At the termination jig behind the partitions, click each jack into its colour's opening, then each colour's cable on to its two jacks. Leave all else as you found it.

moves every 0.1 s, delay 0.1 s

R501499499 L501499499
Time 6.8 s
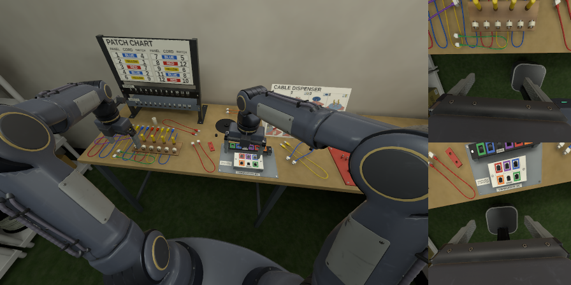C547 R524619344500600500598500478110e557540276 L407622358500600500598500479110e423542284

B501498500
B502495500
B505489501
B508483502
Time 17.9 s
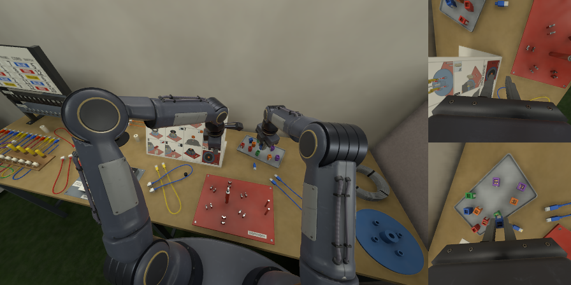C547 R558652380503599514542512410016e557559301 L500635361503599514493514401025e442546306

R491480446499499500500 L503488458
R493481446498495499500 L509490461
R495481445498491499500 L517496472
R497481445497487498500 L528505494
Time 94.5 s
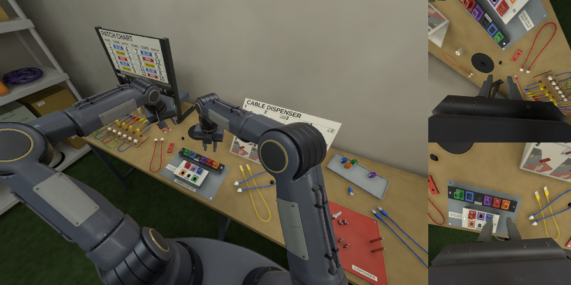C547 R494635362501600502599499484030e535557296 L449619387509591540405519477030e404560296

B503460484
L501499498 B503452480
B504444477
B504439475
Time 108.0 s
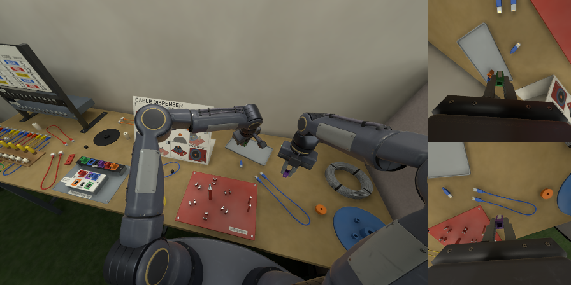C547 R567635332495600492585500447016e574540267 L532640376507594534413522456016e456574334

L486484466497494499500
L492490478
L496496490499499500500
L499499497499499500500
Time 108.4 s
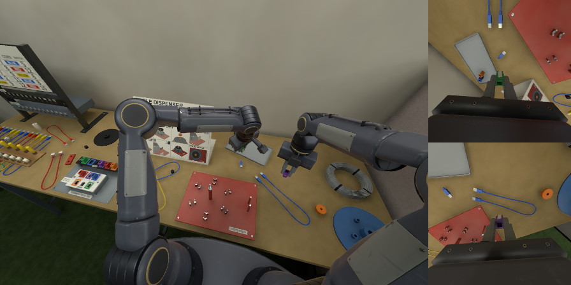C547 R568635332495600492585500447016e574540268 L528635364506595532417522449016e449566329

hold
hold
hold
B500503501
B499510504
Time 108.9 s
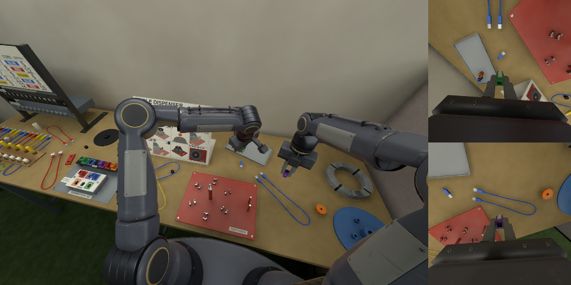C547 R567635332495600492585500447016e574540268 L527635364506595531417522448016e449566328

B498521509
B496532514
R496499499 B495542519
B494549522
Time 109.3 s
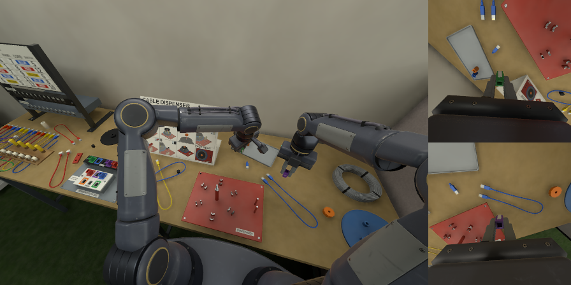C547 R567635332495600492585500447016e572540268 L527635364505595531417521448016e447566328

B493557525
B493561527
B492566529
B492567530
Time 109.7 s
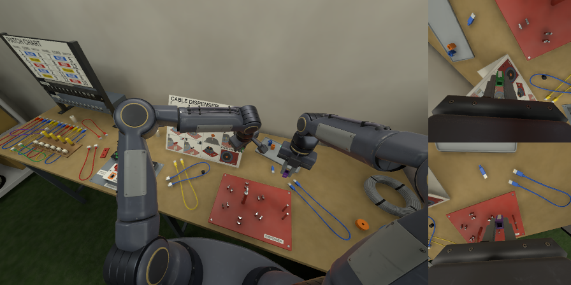C547 R567635332495600492585500447016e573540267 L527635364505595531417522448016e448566328

B492566530
B492564529
B492560527
B493555524
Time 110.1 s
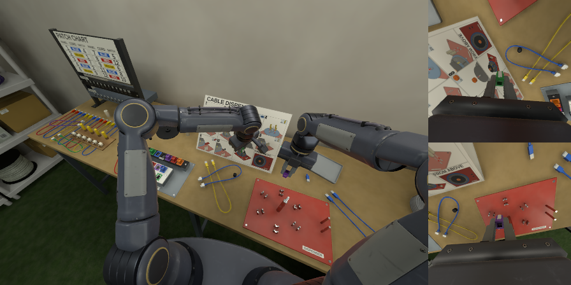C547 R568635332495600492585500447016e574540267 L528635364506595531417522448016e449566328

B495546521
B496538517
B497528512
B498516507
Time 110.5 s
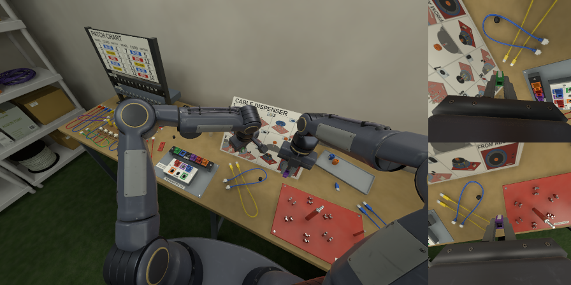C547 R568635332496600492585499447016e574540267 L528635364506595531417522448016e450566328

hold
hold
hold
hold
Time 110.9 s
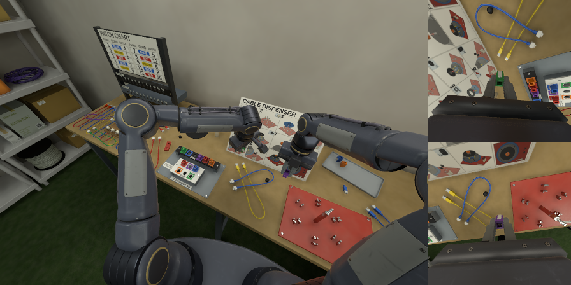C547 R568635332495600492585500447016e574540267 L528635364506595531417522448016e449566328

hold
hold
hold
L495501498499496499500
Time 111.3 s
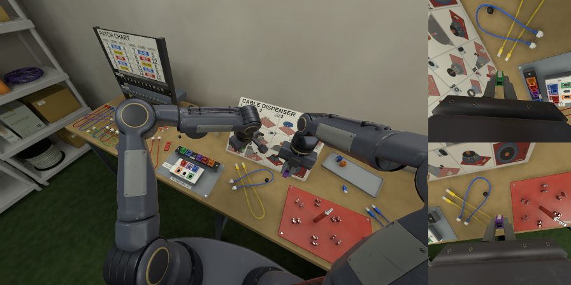C547 R567635332495600492585500447016e574540267 L528635364506595531417522448016e449566328

L490502496497490498500
L481505494493482497500
R498499499 L473507492491475497500
R492499502 L468508490490470497500
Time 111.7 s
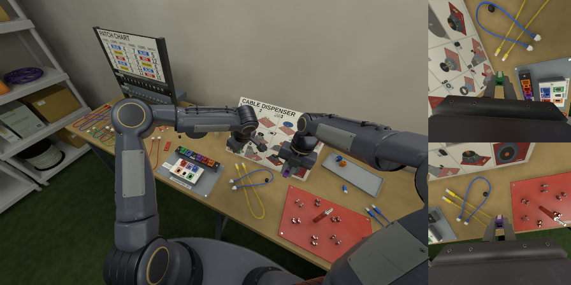C547 R567635332495600492585500447016e573540267 L523636363504596527426521436016e446565328

R484499505500499500500 L467508489489467497500e482498495
R470500510500498500500 L466509489489466498500e482499496
R458500515500498500500 L467509489490467500500e485498495
R450499519501497500500 L467509489491466501500e486497494
